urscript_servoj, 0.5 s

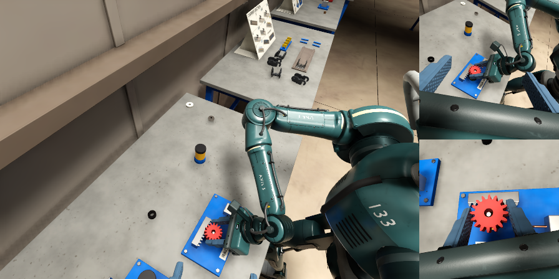R joints 91 -2 -109 110 45 -94 -59, 413 63 74, 70 -3 -72, -5 -100 -1, 52. L joints 46 60 -11 106 -51 88 -35, 397 224 326, 3 -90 -44, -99 -8 9, 110. Torso joints 396. Base. Camera 419 304 736, 10 -67 -74, -97 -23 7
servoj([1.5832, -0.0302, -1.9031, 1.9234, 0.7791, -1.6329, -1.0236]) # right
rq_move(135) # right
servoj([0.7950, 1.0433, -0.1900, 1.8561, -0.8970, 1.5442, -0.6148]) # left
rq_move(0) # left
set_torso([0.396])
set_base([0.000, 0.000, 0.0000])

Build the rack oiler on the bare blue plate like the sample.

servoj([1.5588, -0.0372, -1.9303, 1.9080, 0.7514, -1.6193, -1.0111]) # right
rq_move(149) # right
